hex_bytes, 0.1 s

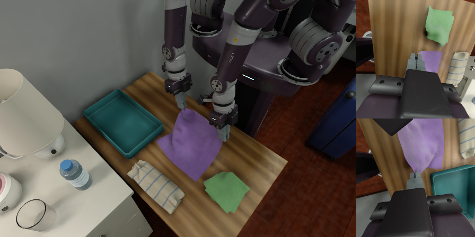R 2 646 551, 11 95 -27, -72 -11 -69, 2. L 153 660 411, 12 95 -29, -72 -12 -68, 5. Base. Camera 790, -2 80 60, 100 2 0

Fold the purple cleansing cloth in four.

7FD81880681C80980AFB37FC81880C8217FB808F83800800800
